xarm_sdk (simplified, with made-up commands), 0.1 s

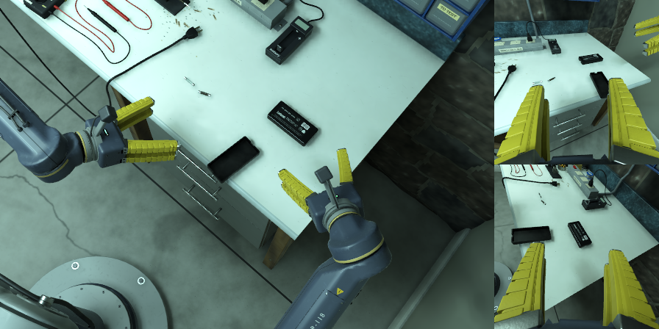R 528 -471 128, 67 50 -54, 66 -73 14, 99. L 491 -150 109, 72 -61 -34, -60 -79 15, 99. Camera 140 -445 1063, 34 10 -94, 39 -92 4
right.set_servo_cartesian([527.9, -470.6, 128.1, 165.1, -55.9, 54.6])
right.set_gripper_position(764)
left.set_servo_cartesian([491.0, -149.9, 109.5, 155.7, -67.9, -14.4])
left.set_gripper_position(767)

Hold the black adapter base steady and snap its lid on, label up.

right.set_servo_cartesian([559.3, -454.0, 110.1, 167.9, -50.3, 58.8])
right.set_gripper_position(762)
left.set_servo_cartesian([486.6, -187.7, 93.5, 163.2, -66.6, -18.3])
left.set_gripper_position(745)
